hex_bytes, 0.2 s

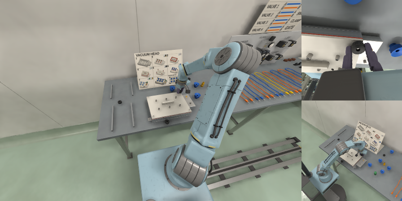R 220 546 575, 0 100 0, 86 0 51, 29. Base. Camera 624, 0 75 66, 100 0 0

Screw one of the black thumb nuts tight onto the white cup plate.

8468058017FC7FDD32B65800800800
